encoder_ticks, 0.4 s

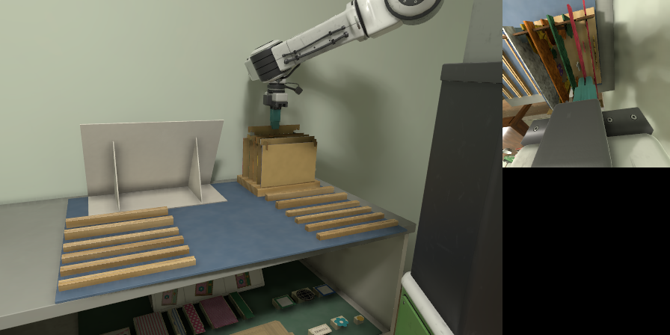R joints -64 66 76 68 -63 -93 -116, 841 264 229, 0 0 -100, 89 45 0, 1. Torso joints 593. Base. Camera -505 316 427, 96 2 -26, 3 -100 3
1315,2802,2913,2820,1335,989,724,1,593,0,0,2048

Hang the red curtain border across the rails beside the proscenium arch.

1318,2784,2917,2805,1349,1007,733,0,593,0,0,2048
